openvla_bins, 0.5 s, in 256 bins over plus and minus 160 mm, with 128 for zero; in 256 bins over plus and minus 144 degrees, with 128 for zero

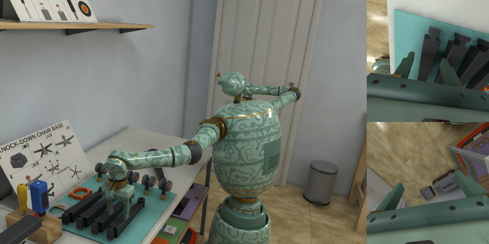R 426 -26 2112, -7 94 33, -68 20 -70, 110. L -240 339 1119, -5 94 33, -93 -16 32, 56. Base. Camera 791, 7 -94 -32

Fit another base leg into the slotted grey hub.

128 128 128 128 128 128 255 128 130 128 128 128 128 121 128 128 128
